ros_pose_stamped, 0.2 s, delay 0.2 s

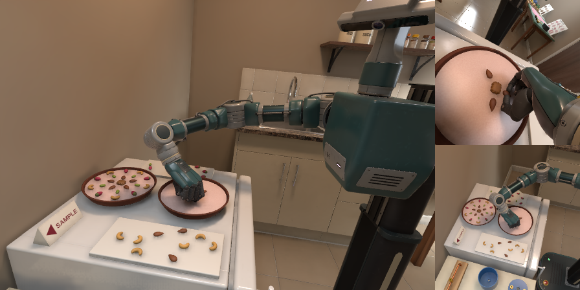R 489 -4 31, 0 -1 -100, -95 31 0, 2, tips 17 34 106, 18 58 108, 7 44 68, -10 41 60, -22 40 54. Base. Camera 369 579 432, 7 -94 -33, -99 -11 9
pose: {position: {x: 0.4894, y: -0.0040, z: 0.0312}, orientation: {x: 0.586, y: -0.810, z: 0.004, w: 0.003}}
gripper: {position: 0.0022}
thumb: {thumb_x: 0.0174, thumb_y: 0.0337, thumb_z: 0.1063}
index: {index_x: 0.0184, index_y: 0.0576, index_z: 0.1079}
middle: {middle_x: 0.0067, middle_y: 0.0440, middle_z: 0.0676}
ring: {ring_x: -0.0098, ring_y: 0.0408, ring_z: 0.0603}
little: {little_x: -0.0215, little_y: 0.0404, little_z: 0.0542}
base: {forward: 0.0000, left: 0.0000, turn_left: 0.000}

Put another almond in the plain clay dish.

pose: {position: {x: 0.4911, y: 0.0024, z: 0.0356}, orientation: {x: 0.572, y: -0.820, z: 0.003, w: 0.003}}
gripper: {position: 0.0097}
thumb: {thumb_x: 0.0174, thumb_y: 0.0280, thumb_z: 0.1063}
index: {index_x: 0.0174, index_y: 0.0647, index_z: 0.1078}
middle: {middle_x: 0.0067, middle_y: 0.0441, middle_z: 0.0706}
ring: {ring_x: -0.0097, ring_y: 0.0408, ring_z: 0.0616}
little: {little_x: -0.0215, little_y: 0.0404, little_z: 0.0561}
base: {forward: 0.0001, left: -0.0001, turn_left: 0.000}
